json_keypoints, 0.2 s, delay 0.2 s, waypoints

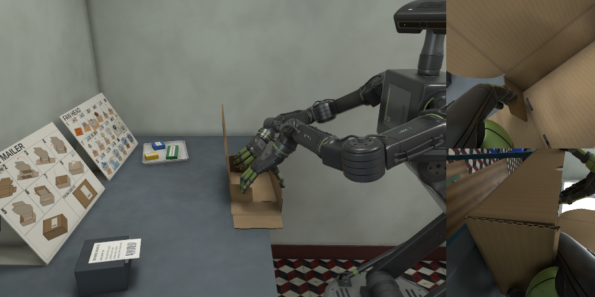R 605 -159 33, 76 1 -65, -2 100 0, 7, tips 15 29 125, 21 50 126, 5 52 125, -13 51 122, -27 51 109. L 531 76 64, -5 -2 -100, -100 -5 5, 96, tips 15 18 120, 19 -112 121, 5 -112 122, -13 -113 119, -28 -110 98. Base. Camera 610 1115 605, 5 -93 -36, -100 -4 -2
{"right": {"points": [513.7, -160.1, 111.4, 605.0, -172.2, 33.3, 604.6, -145.3, 33.3], "thumb": [15.1, 28.9, 124.7], "index": [21.3, 50.1, 125.5], "middle": [4.5, 51.6, 124.9], "ring": [-13.0, 51.4, 122.3], "little": [-26.7, 50.6, 109.5]}, "left": {"points": [536.8, 77.9, 183.6, 473.0, 73.3, 66.7, 588.7, 78.8, 60.9], "thumb": [15.0, 18.5, 119.9], "index": [19.4, -112.2, 120.6], "middle": [4.6, -112.1, 122.3], "ring": [-12.8, -112.9, 118.6], "little": [-27.9, -109.9, 98.5]}, "base": [0.0, 0.0, 0.000]}

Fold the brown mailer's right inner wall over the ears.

{"right": {"points": [514.3, -158.6, 111.3, 605.2, -198.4, 32.7, 604.6, -117.3, 32.7], "thumb": [15.1, 3.7, 123.1], "index": [22.2, 88.3, 121.4], "middle": [4.5, 78.6, 125.8], "ring": [-12.6, 75.8, 122.3], "little": [-26.9, 79.6, 109.6]}, "left": {"points": [536.2, 76.8, 183.4, 473.1, 72.7, 66.1, 588.9, 78.5, 61.1], "thumb": [14.8, 18.2, 120.0], "index": [18.5, -109.3, 121.0], "middle": [6.3, -113.2, 122.0], "ring": [-12.7, -112.9, 118.5], "little": [-27.9, -110.4, 98.4]}, "base": [-0.7, 0.0, 0.000]}
